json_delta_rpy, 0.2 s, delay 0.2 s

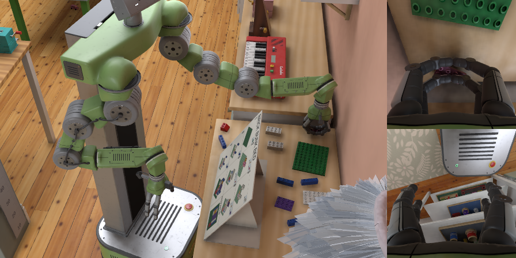R 159 -166 648, 0 0 -100, 0 100 0, 126, tips 18 -74 147, 18 74 147, -18 74 147, -18 -74 147. L 643 372 727, 1 -2 -100, -98 -22 0, 0, tips 18 8 130, 18 -5 130, -18 -6 129, -18 6 129. Base. Camera 766 -1161 2109, -30 67 -68, 92 40 -2

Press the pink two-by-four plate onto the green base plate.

{"left": {"position": {"x": -9.1, "y": -17.9, "z": 0.8}, "rotation": {"roll": -2.9, "pitch": -0.6, "yaw": 0.1}}}
